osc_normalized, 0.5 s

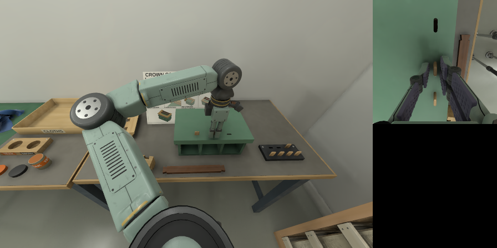R 600 -152 952, 1 0 -100, -100 6 -1, 20. Base. Camera 238 -7 1350, 72 -6 -69, -8 -100 0

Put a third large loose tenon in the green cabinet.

[-0.001, -0.135, 0.317, -0.107, -0.200, -0.001, 0.67, 0.000, 0.000, 0.000]
